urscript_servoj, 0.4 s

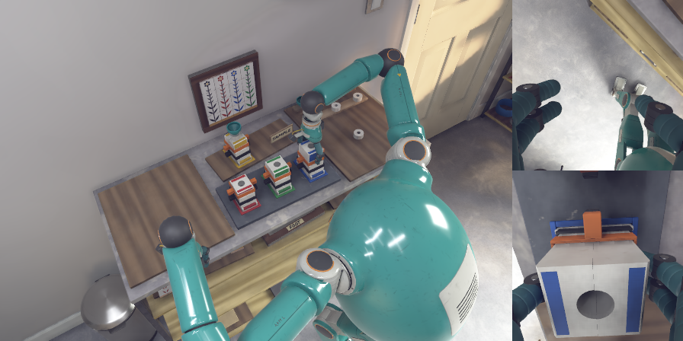R joints 134 79 -87 128 111 -85 98, 394 -180 99, 0 -2 -100, 92 -38 1, 66, tips 0 -44 145, 12 40 147, -12 40 146. L joints 112 121 -60 120 -62 104 -42, 338 416 181, 0 0 -100, 28 -96 0, 70, tips 0 45 145, 12 -43 147, -12 -43 147. Torso joints 375. Base. Camera -110 589 1117, 46 -45 -77, -76 -64 -8
servoj([2.3412, 1.3865, -1.5272, 2.2314, 1.9458, -1.4910, 1.7033]) # right
rq_move(121) # right
set_thumb([0.000, -0.044, 0.145]) # right
set_index([0.012, 0.040, 0.147]) # right
set_middle([-0.012, 0.040, 0.146]) # right
servoj([1.9609, 2.1156, -1.0528, 2.0962, -1.0738, 1.8174, -0.7372]) # left
rq_move(113) # left
set_thumb([0.000, 0.045, 0.145]) # left
set_index([0.012, -0.043, 0.147]) # left
set_middle([-0.012, -0.043, 0.147]) # left
set_torso([0.375])
set_base([0.000, 0.000, 0.0000])

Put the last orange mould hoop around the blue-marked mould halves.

servoj([2.3423, 1.3849, -1.5248, 2.2309, 1.9485, -1.4964, 1.7047]) # right
rq_move(107) # right
set_thumb([0.000, -0.048, 0.145]) # right
set_index([0.012, 0.044, 0.147]) # right
set_middle([-0.012, 0.044, 0.147]) # right
servoj([1.9615, 2.1152, -1.0516, 2.0956, -1.0734, 1.8188, -0.7366]) # left
rq_move(112) # left
set_thumb([0.000, 0.046, 0.145]) # left
set_base([0.000, 0.000, 0.0001])
